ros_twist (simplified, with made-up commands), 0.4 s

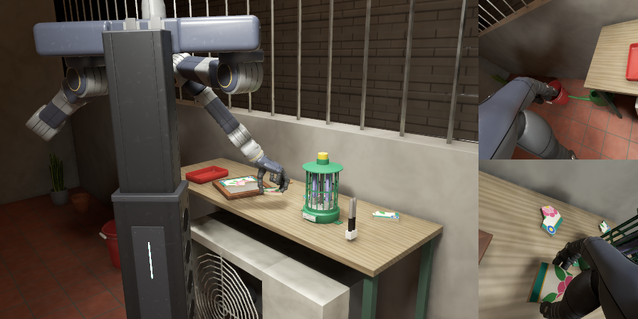R 354 -294 64, 0 -1 -100, 18 -98 1, 55, tips 15 9 124, 24 79 125, 6 81 125, -10 43 56, -22 42 51. L 497 269 330, 0 0 -100, -100 0 0, 96, tips 15 12 123, 21 -106 124, 4 -106 125, -13 -107 122, -28 -104 102. Base. Camera -1032 -296 568, 96 8 -27, 8 -100 -3

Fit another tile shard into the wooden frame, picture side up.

right_twist: {linear: {x: 0.024, y: 0.020, z: 0.000}, angular: {x: 0.00, y: 0.00, z: 0.60}}
right_gripper: {position: 0.041}
right_thumb: {thumb_x: 0.000, thumb_y: 0.000, thumb_z: 0.000}
right_index: {index_x: 0.000, index_y: 0.000, index_z: 0.000}
right_middle: {middle_x: 0.000, middle_y: 0.000, middle_z: 0.000}
right_ring: {ring_x: 0.000, ring_y: 0.000, ring_z: 0.000}
right_little: {little_x: 0.000, little_y: 0.000, little_z: 0.000}
left_twist: {linear: {x: 0.000, y: 0.000, z: 0.000}, angular: {x: 0.00, y: 0.00, z: 0.00}}
left_gripper: {position: 0.096}
left_thumb: {thumb_x: 0.000, thumb_y: 0.000, thumb_z: 0.000}
left_index: {index_x: 0.000, index_y: 0.000, index_z: 0.000}
left_middle: {middle_x: 0.000, middle_y: 0.000, middle_z: 0.000}
left_ring: {ring_x: 0.000, ring_y: 0.000, ring_z: 0.000}
left_little: {little_x: 0.000, little_y: 0.000, little_z: 0.000}
cmd_vel: {linear: {x: 0.000, y: 0.000}, angular: {z: 0.000}}
